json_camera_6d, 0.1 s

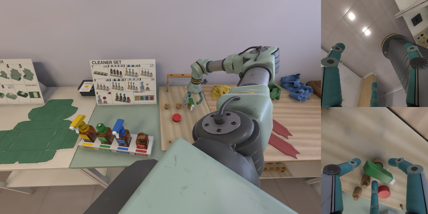R 204 -44 839, 0 68 73, 4 73 -68, 73, tips 0 -45 146, 38 23 146, -38 23 146. L -486 389 61, 0 68 74, 14 -73 67, 142, tips 0 82 147, 71 -41 147, -71 -41 147. Base. Head -52 47. Camera 657, 0 -68 -74
{"right": {"position": [0.204, -0.044, 0.839], "rotation": [0.999, -0.031, 0.033, 0.045, 0.734, -0.677], "gripper": 0.073, "thumb": [0.000, -0.045, 0.146], "index": [0.038, 0.023, 0.146], "middle": [-0.038, 0.023, 0.146]}, "left": {"position": [-0.486, 0.389, 0.061], "rotation": [-0.990, -0.099, 0.095, 0.138, -0.728, 0.671], "gripper": 0.142, "thumb": [0.000, 0.082, 0.147], "index": [0.071, -0.041, 0.147], "middle": [-0.071, -0.041, 0.147]}, "base": [0.000, 0.000, 0.000], "head": [-0.909, 0.826]}

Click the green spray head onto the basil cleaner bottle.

{"right": {"position": [0.203, -0.044, 0.839], "rotation": [0.999, -0.031, 0.033, 0.045, 0.735, -0.677], "gripper": 0.072, "thumb": [0.000, -0.042, 0.146], "index": [0.037, 0.021, 0.146], "middle": [-0.036, 0.021, 0.146]}, "left": {"position": [-0.486, 0.389, 0.060], "rotation": [-0.990, -0.099, 0.095, 0.138, -0.729, 0.670], "gripper": 0.142, "thumb": [0.000, 0.082, 0.147], "index": [0.071, -0.041, 0.147], "middle": [-0.071, -0.041, 0.147]}, "base": [0.000, 0.000, 0.000], "head": [-0.907, 0.826]}
